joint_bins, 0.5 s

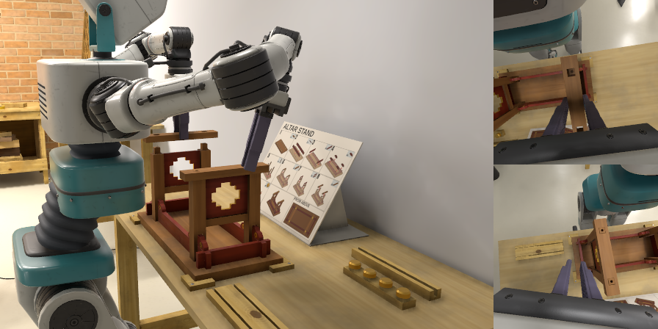R joints 121 66 -102 117 -56 105 71, 309 -279 259, -26 8 -96, 29 96 0, 21. L joints 116 36 -86 126 -62 93 91, 296 109 265, 0 0 -100, 1 100 0, 35. Torso joints 339. Base. Camera -170 -1189 494, 45 86 -22, 89 -46 1

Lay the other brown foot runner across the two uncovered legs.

128 128 128 128 128 128 128 42 127 129 122 133 123 122 127 50 128 128 128 128
